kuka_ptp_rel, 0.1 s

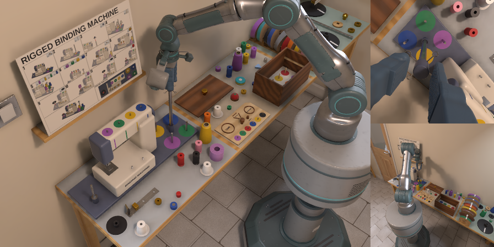R joints -46 37 80 3 63 -2, 463 460 293, -3 3 -100, -72 69 5, 32. Torso joints 188. Base. Camera -546 1018 1341, 57 -36 -74, -53 -85 0

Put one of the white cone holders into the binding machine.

PTP_REL {A1 1.11, A2 -2.42, A3 4.14, A4 1.19, A5 -2.82, A6 -3.18}
GRIP(34.8)
